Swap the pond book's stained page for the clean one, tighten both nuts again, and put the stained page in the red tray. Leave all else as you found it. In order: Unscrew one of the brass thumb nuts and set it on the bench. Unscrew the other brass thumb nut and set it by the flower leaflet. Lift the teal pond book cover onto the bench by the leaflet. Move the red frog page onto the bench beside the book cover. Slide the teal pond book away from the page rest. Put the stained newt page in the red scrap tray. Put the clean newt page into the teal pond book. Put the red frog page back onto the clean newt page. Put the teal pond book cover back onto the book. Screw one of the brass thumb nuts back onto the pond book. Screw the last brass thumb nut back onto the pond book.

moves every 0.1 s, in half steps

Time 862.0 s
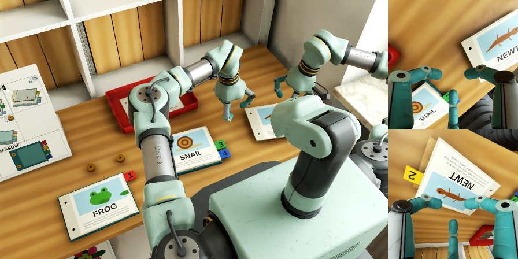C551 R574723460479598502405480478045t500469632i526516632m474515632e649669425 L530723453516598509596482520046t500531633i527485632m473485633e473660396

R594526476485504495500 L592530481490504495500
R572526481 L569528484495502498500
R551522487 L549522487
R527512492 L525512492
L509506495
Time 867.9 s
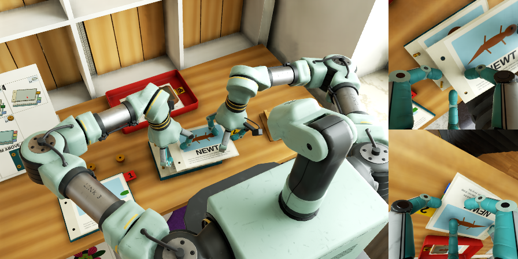C551 R520728424484598494407483469046t500468634i526516632m474515632e599678445 L482729414518598506593481532046t500531633i527485632m473484632e422663363

R467514483t500512496 L482514488i499506500
hold
hold
hold
R480498504 L496498506i500505499m500508499
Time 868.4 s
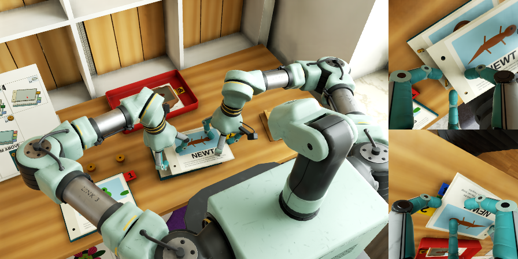C551 R518730423483598494407482469046t500468635i526516632m474515632e595680445 L480730413518598505593481532046t500531633i527485633m473484632e420664361

R466500511 L482500514
R452500519 L469500519502500499500
R450500521t500512495 L468502521
R455504517 L472504517
R465508514 L480508514
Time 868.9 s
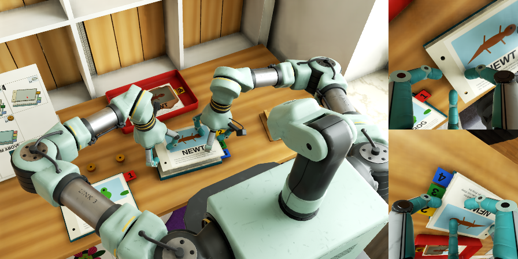C551 R510731427483598494407482469046t500468635i526516632m474515632e589680445 L472731417518598506593481532046t500531633i527484633m473484632e418664359

R477506507 L492506507
R486502501
R490500497t500512495 L507502502
R492504497 L509504501
R493504498 L510506503
